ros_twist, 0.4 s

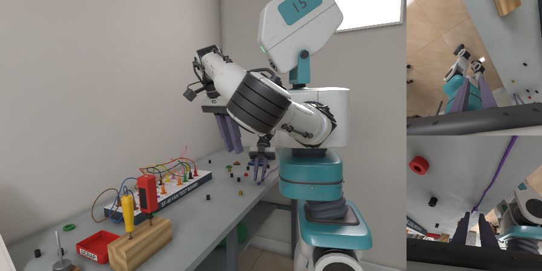R 238 -314 882, 7 73 -68, -99 10 0, 24. L 256 215 1149, -18 -24 -95, 81 -59 0, 24. Base. Camera 115 989 1324, 28 -94 -17, -96 -28 -6

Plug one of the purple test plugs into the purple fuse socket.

right_twist: {linear: {x: 0.000, y: 0.003, z: -0.038}, angular: {x: -0.08, y: 0.00, z: -0.06}}
right_gripper: {position: 0.000}
left_twist: {linear: {x: 0.000, y: 0.000, z: 0.000}, angular: {x: 0.00, y: 0.00, z: 0.00}}
left_gripper: {position: 0.024}
cmd_vel: {linear: {x: 0.000, y: 0.000}, angular: {z: 0.000}}
